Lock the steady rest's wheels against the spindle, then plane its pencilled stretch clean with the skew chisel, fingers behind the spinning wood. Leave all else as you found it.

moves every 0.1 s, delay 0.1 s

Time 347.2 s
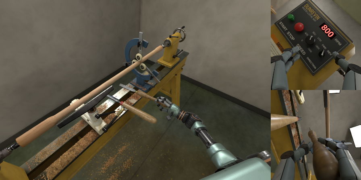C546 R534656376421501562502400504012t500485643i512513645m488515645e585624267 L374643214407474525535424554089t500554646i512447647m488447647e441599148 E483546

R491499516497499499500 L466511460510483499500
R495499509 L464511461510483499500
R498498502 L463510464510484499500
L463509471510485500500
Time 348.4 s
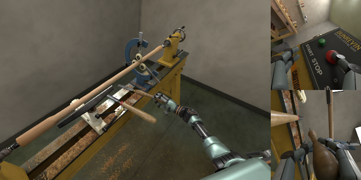C546 R531657381421505561500400508012t500485643i512513645m488515645e582624272 L344650196405472484518413545088t500552646i512447647m488447647e416605158 E483546

L494501504
L501501497t500503500
L509500491
L517500484
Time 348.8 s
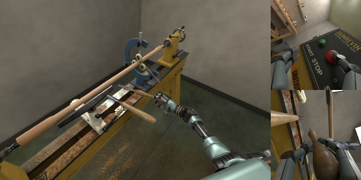C546 R532657380421505561500400508012t500485643i512513645m488515645e582624271 L346650194405473484518413545090t500554645i512447647m488447647e418604156 E483546

L524500479
L525499478t500499500
L521498482
L512499489
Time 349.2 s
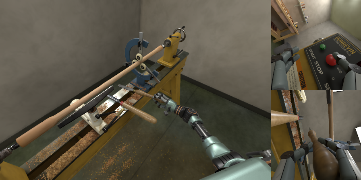C546 R532657380421505561500400508012t500485643i512513645m488515645e582624271 L354650187405474484517413546090t500555645i512447647m488447647e423602152 E483546

hold
hold
hold
hold
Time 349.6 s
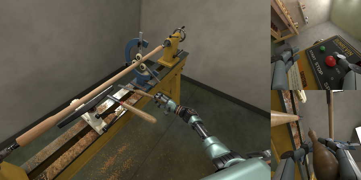C546 R532657380421505561500400508012t500485643i512513645m488515645e583624271 L356650186405474484517413546090t500554645i512447647m488447647e425601151 E483546

hold
R500497498 L501500497
hold
hold
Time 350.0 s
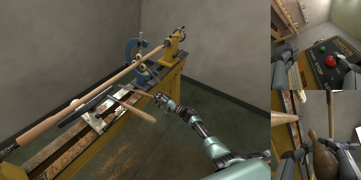C546 R531657380421505561500400508012t500485643i512513645m488515645e582624271 L356650185405474484517413546090t500554645i512447647m488447647e425601151 E483546

hold
hold
L500499498
hold
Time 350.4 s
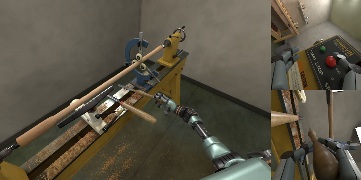C546 R532657380421505561500400508012t500485643i512513645m488515645e583624271 L356650185405474484517413546090t500554645i512447647m488447647e425601151 E483546

hold
hold
hold
hold
